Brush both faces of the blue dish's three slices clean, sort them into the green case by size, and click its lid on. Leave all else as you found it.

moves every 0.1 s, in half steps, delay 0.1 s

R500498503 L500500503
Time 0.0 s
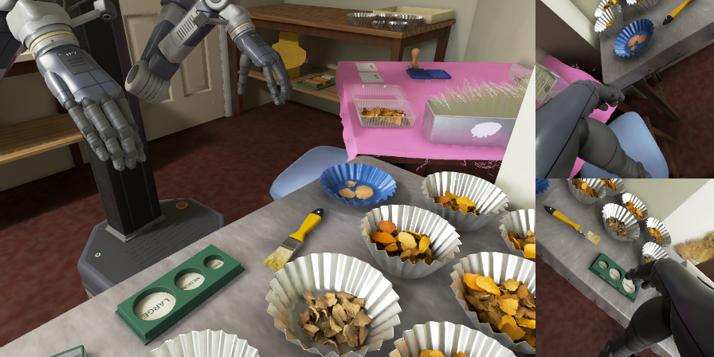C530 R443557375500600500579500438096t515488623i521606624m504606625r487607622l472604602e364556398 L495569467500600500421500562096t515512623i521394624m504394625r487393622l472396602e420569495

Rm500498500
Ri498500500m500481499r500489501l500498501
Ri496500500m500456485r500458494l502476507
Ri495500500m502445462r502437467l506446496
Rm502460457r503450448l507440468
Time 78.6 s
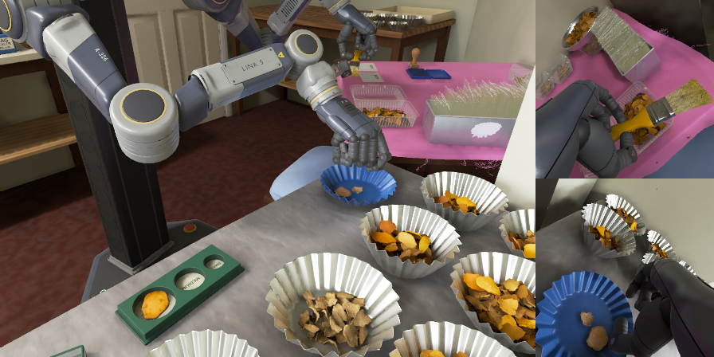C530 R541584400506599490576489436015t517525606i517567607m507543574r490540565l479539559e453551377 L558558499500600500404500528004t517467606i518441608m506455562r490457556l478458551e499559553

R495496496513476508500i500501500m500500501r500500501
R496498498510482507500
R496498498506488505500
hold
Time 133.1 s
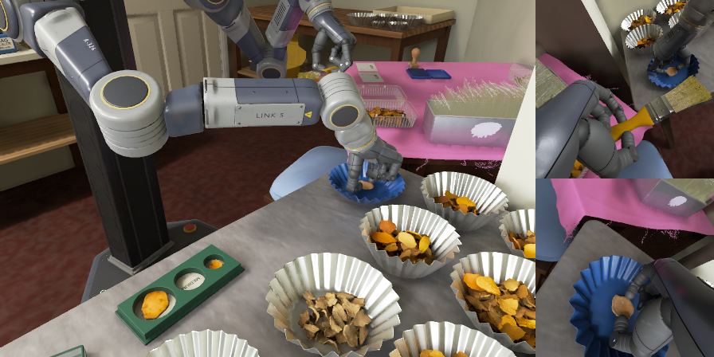C530 R548596407500600500580500560014t517527606i517566608m506545564r490541558l478541552e453543372 L535558466484597479420500560004t519467606i519442608m506455562r490457556l478458551e502568540

R496462498
R481458487500506500500
R461458474500512500500
R436468457500518500500e438498446
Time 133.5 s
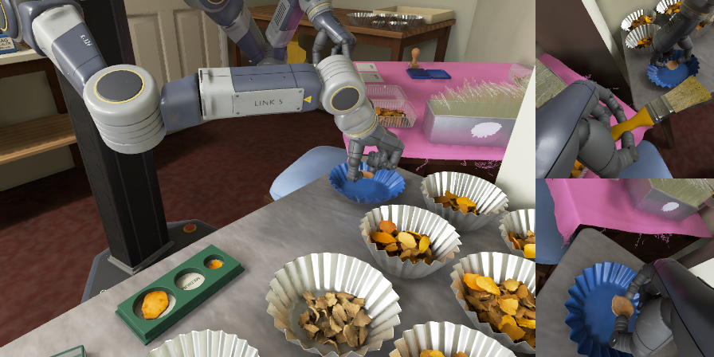C530 R545589405500600500582500558014t517527606i517566608m506545564r490541558l478541552e449541367 L535558466484597479420500560004t519467606i519442608m506455562r490457556l478458551e502568540

R417482444500524500500e417506442
R411494439501526502500e406516450
R411502439501526502500e402520461
R411510439501526502500e401522471
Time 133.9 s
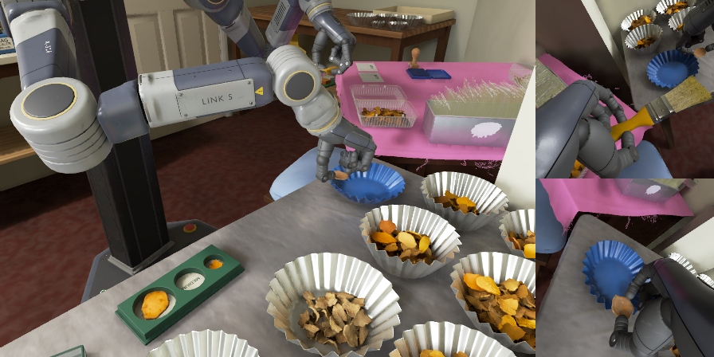C530 R528586393500600500591500542014t517527606i517566608m506545564r490541558l478541552e429544355 L535558466484597479420500560004t519467606i519442608m506455562r490457556l478458551e502568540

R412514441500526500500e399522480
R413522442500526500500e400526492
R417532444501524502500e405530503
R434542454500520503500e421530511
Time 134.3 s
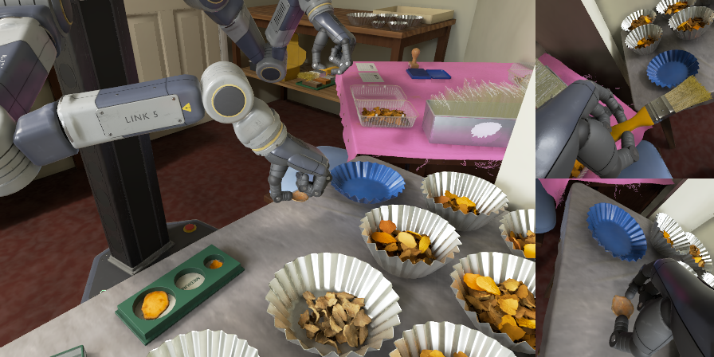C530 R509590380501600500597499523014t517527606i517566608m506545564r490541558l478541552e406550353 L535558466484597479420500560004t519467606i519442608m506455562r490457556l478458551e502568540

R451544467498516501500e445526516
R473540483e468520514
R491532494t500502499i501496498r500501500e490512507 L499500498
R500518500t500501500i500499500e502506503 L495504486503500498500
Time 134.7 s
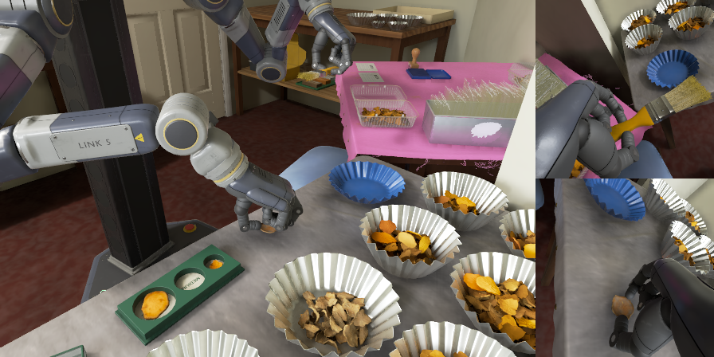C530 R500599374500600500599500514014t517527606i517566608m506545564r490541558l478541552e398555356 L535558466485597479420500560004t519467606i519442608m506455562r490457556l478458551e502568539

R500502500t500499500i500501500r500499500 L493512470506500495500
R498488501501500502500t500497500i500502500r500499500 L488520447510502493500
R500480500503500500500t499496500i499504500 L483528426510504490500
R500482500513502501500t499493501i499508500m500499502r500500502l500500502 L480532413513504488500
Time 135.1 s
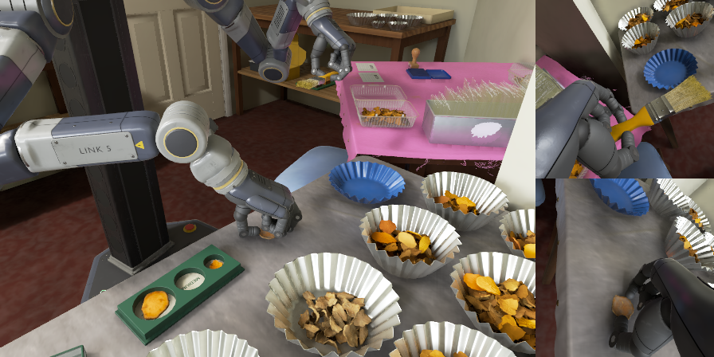C530 R500599374500600501599500514016t517525606i517568608m506545564r490541558l478541552e398554356 L534562457488598485421500561004t519467606i519442608m506455562r490457556l478458551e507567534

R500492500521504502500t499494500m500499505r500500504 L478534407515504487500t500492497i501508496e549480439
R500498497527504503500m500500506l501498505 L478536407515504487500e549476432
R500500497531504502500m500500506l500499503 L478536407513502488500t500491496i501509495e543478421
R502500499532504503500m500500505r500500502l500500503 L478536407513502488500t501489495i502511494e536478411
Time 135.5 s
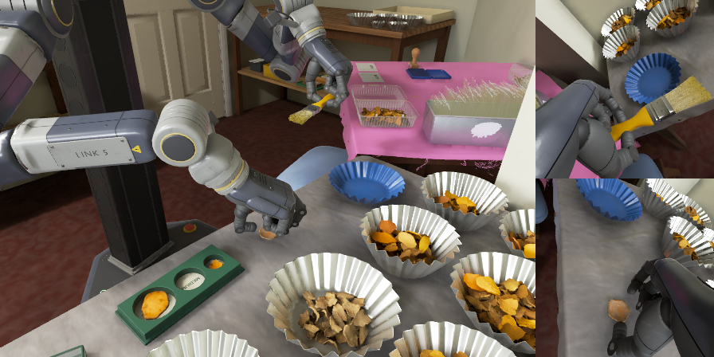C530 R500597374498598517599500511026t516518606i516575608m506544570r490541561l478540556e398556357 L530570437497600497423500563004t518467607i519442608m506455562r490457556l478458551e518562518

R500498500532504503500i500500499r500500502l500500502 L478536407515504487500t501487494i502512493e526478407
R500498500533504501500r500500502 L478536407513504488500t501486493i502513492e516478404
R499500498531504502500r500500502l501500501 L478536407513504488500t502485492i503514491e509478404
R500502497530504503500r500500502l501500501 L480534413513504488500i502515491e501476407
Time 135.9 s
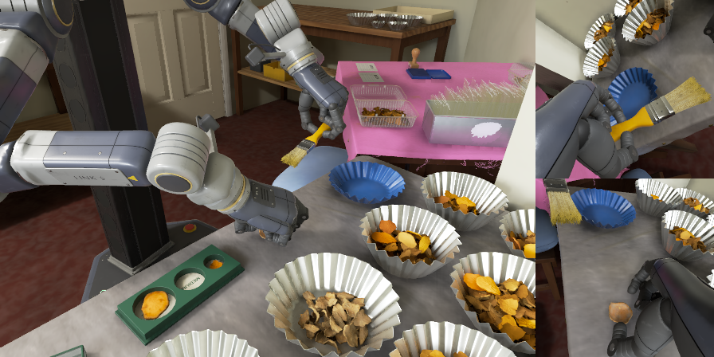C530 R501597375498591541600499508026t516518606i516575607m506544574r490541564l478540558e400558358 L526578416506599508424500565003t518466606i522442608m506455562r490457556l478458551e522557496

R502502499527504503500 L482530421511504487500e494478415
R500500503521502502500 L486522441507502490500
R498498501513502501500r500499501l500499501 L492514462505502494500
R498498501506502501500 L495506484
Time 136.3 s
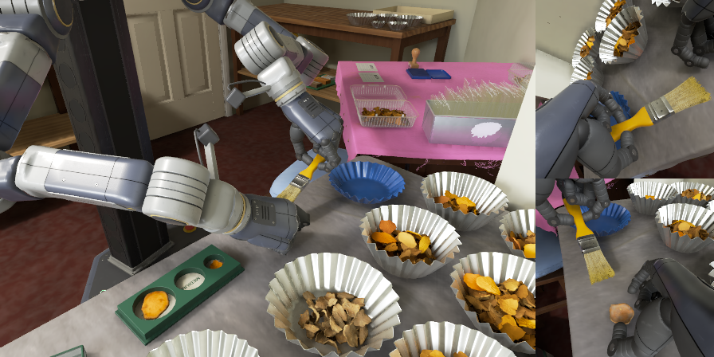C530 R501597375497582557600500506026t516518606i516575607m506544574r490541565l479540559e401561360 L523584401515597517425500567003t519466606i518442607m506455562r490457556l478458551e521553482

Lt501489495i502511494
L500500503t500494498i501507497
hold
Lt500493497
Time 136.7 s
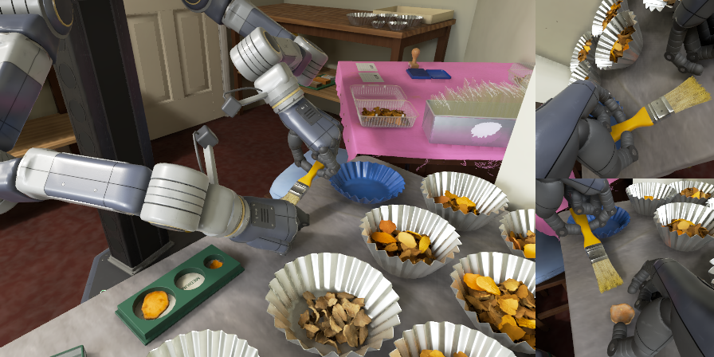C530 R501597375497581559600500505026t516518606i516575607m506544574r490540566l478539560e401561360 L522585399515597517426500567003t518467607i518442608m506455562r490457556l478458551e521553481

hold
R501500504 L501498504
hold
R501498504
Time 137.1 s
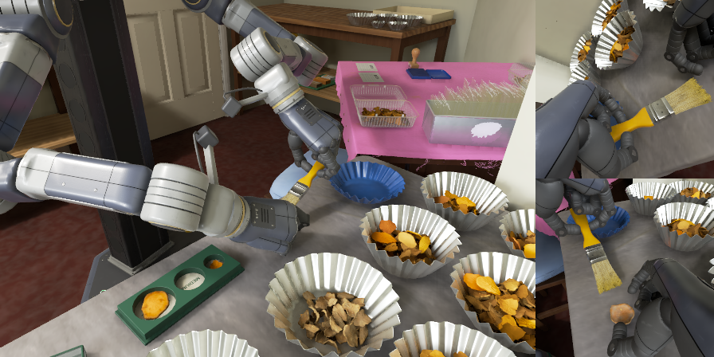C530 R501597375497581559600500505026t516518606i516575607m506544574r490540566l478539560e401561360 L523585400515597517426500567004t518467607i518442608m506455562r490457556l478458551e521553481

hold
hold
hold
R510500503 L494502495
R520502503 L487506485
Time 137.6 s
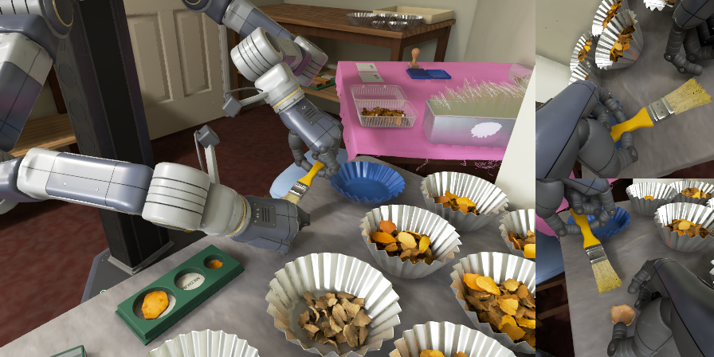C530 R502597375497581559600500505026t516518606i516575607m506544574r490540566l478539560e402561360 L522585399515597517426500567004t518467607i518442608m506455562r490457556l478458551e520553481

R517508503 L482514479
R508512501 L478520477
R504508502 L482524489
L487524502
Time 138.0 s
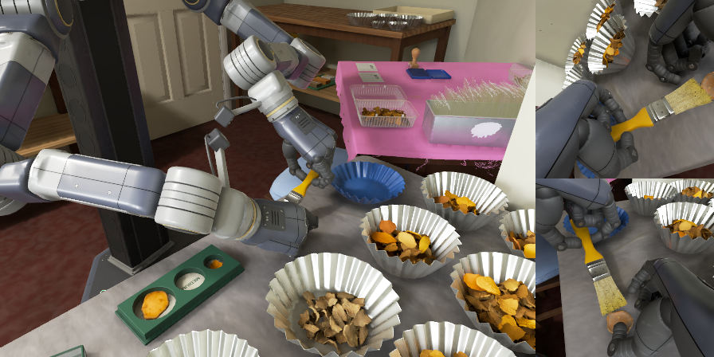C530 R505599375497581559600500505026t517518606i516575607m506544574r490540566l478539560e405561360 L518590395515597517426500567004t518467607i518442608m506455562r490457556l478458551e518554477

L498516504
L508506497
L514500489
L516498488
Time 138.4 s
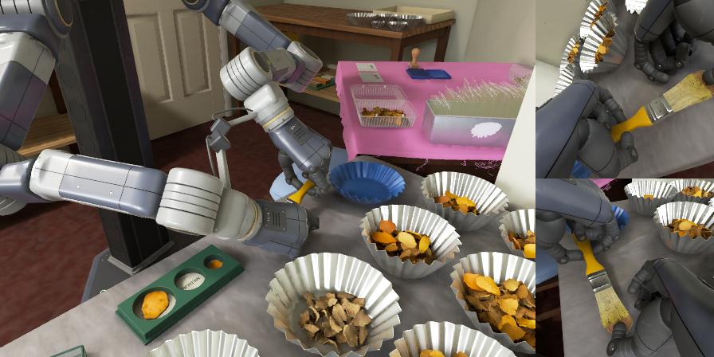C530 R505599375497581559600500505026t517518606i516575607m506544574r490540566l478539560e405561360 L519592394515597517426500567004t518467607i518442608m506455562r490457556l478458551e517555477

L503498500e504492499
L488498514
L483498520
L483498520
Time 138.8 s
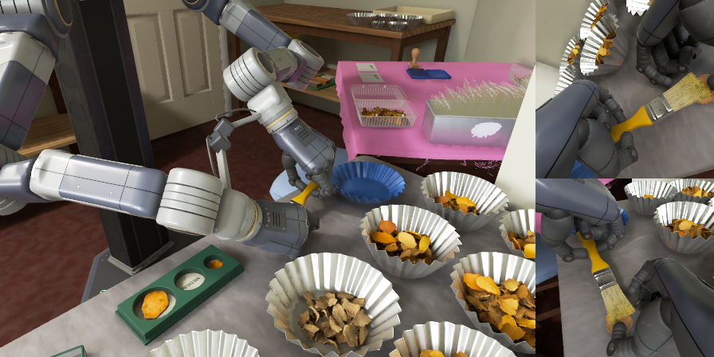C530 R505599375497581559600500505026t517518606i516575607m506544574r490540566l478539560e405561360 L518592395515597517426500567004t518467607i518442608m506455562r490457556l478458551e518555478

L498498507
L514500492
L521500485
L518498487
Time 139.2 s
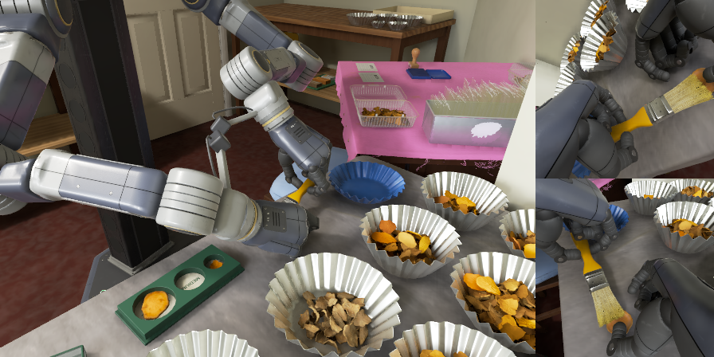C530 R505599375497581559600500505026t517518606i516575607m506544574r490540566l478539560e405561360 L519592395515597517426500567004t518467607i518442608m506455562r490457556l478458551e518555477

Rt498501501 L503498500
L488498514
L480498520
L481500519
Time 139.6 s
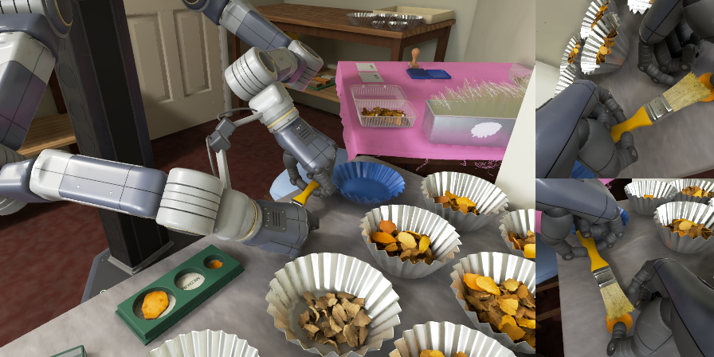C530 R505599375497581559600500505026t516519607i516575607m506544574r490540566l478539560e405560360 L519592395515597517426500567004t518467607i518442608m506455562r490457556l478458551e517555478

L498500507
Rt499500500 L514498492
L521498485e506486491
L519498486
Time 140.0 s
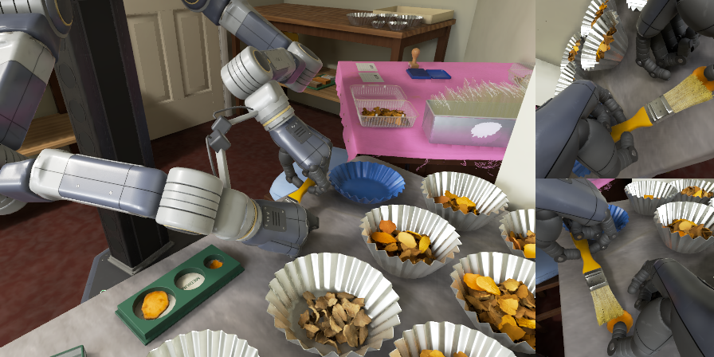C530 R505599375497581559600500505026t516519607i516575607m506544574r490540566l478539560e405560360 L520592395515597517426500567004t518467607i518442608m506455562r490457556l478458551e518555478

L510490497
L500480510
L498472521
Rt498499500 L505466526
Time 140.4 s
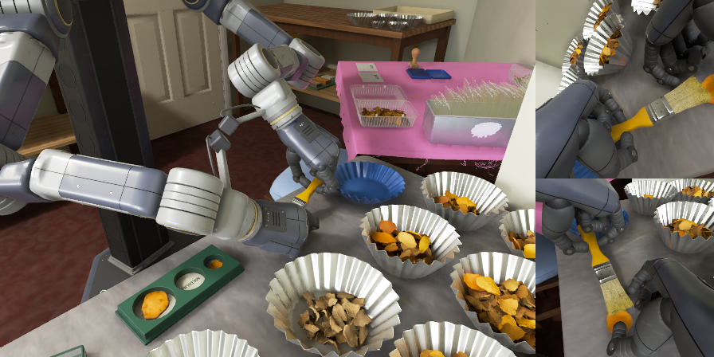C530 R505599375497581559600500505026t517519606i516575607m506544574r490540566l478539560e405561360 L521589395515597517426500567004t518467607i518442608m506455562r490457556l478458551e519553479

L508472524
L510482517
L507490510
hold
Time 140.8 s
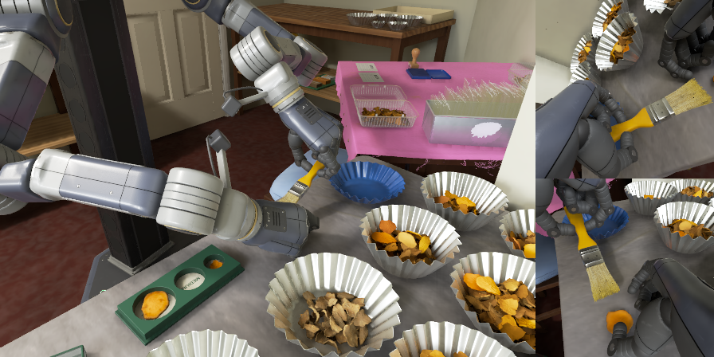C530 R505599375497581559600500505026t516518606i516575607m506544574r490540566l478539560e405560360 L523584399515597517426500567004t518467607i518442608m506455562r490457556l478458551e521553481

hold
hold
R497490502t500501500i500499500 L502496506497498502500
R497482502494500499500t500503499i500496499m500500498r500501498l501501498 L505490514494496505500
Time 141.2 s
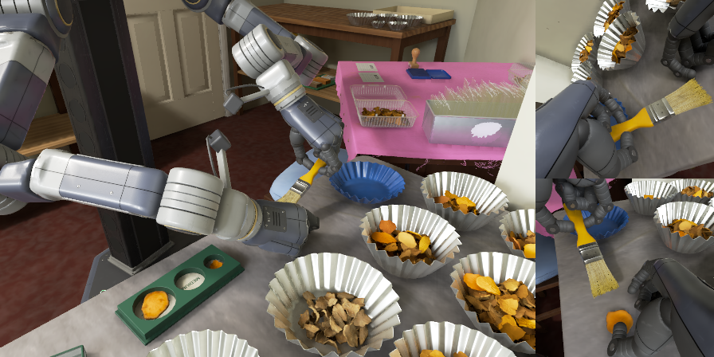C530 R504599375497581559600500505026t515518606i516575607m506544574r490540566l478539560e405560360 L523584400515598516426500567004t518467607i518442608m506455562r490457556l478458551e521553482

R497480502487500499500t501504499m500500497r500500497l501500497 L509484523490494510500
R494488502479500498500i501497500m500500497r500500497l501500497e488482487 L511480529485492513500e508510538
R492492503472500499500t501499501i500502501m500500502r500500502l500500502 L514478532482490513500
R491492504469502498500t500498501r500500502l500500502 L515478531484490512500
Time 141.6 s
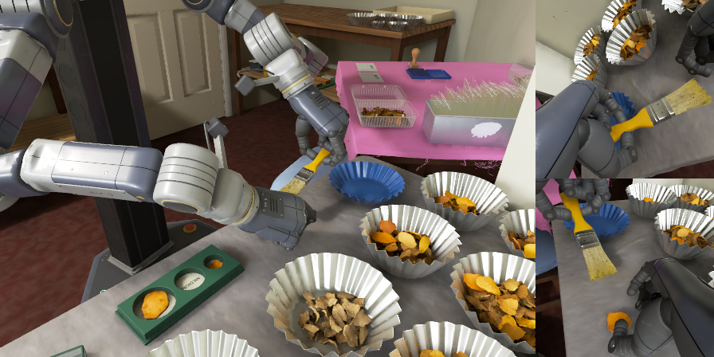C530 R503596375498590543600500505022t517521606i517572607m506544573r490540565l479539558e402557357 L526579406505600505421501561004t518467607i518442608m506455562r490457556l478458551e522555490

R491492504469502498500r500500502 L511484524488492511500
R491494502467500499500r500500501 L506490515492496506500
R491494502467500499500 L503494508497498502500
R491494504467500499500
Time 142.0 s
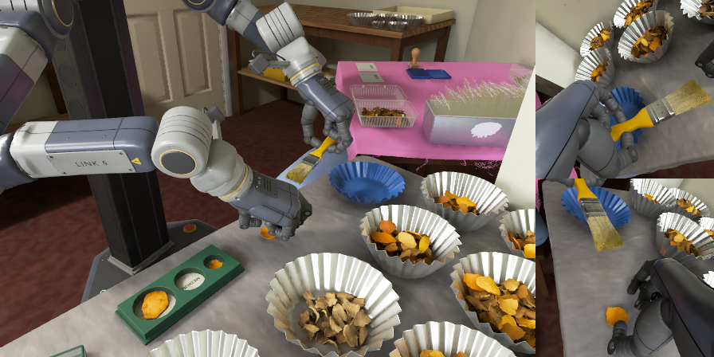C530 R502595374499597523600500504024t516520606i517574607m506544574r490540566l479539559e399554355 L527577408500600500419500559004t518467607i518442608m506455562r490457556l478458551e521558494

R492494503469500498500
R494494502473502497500 L498500501
R494496502480502500500
R495498504487500499500
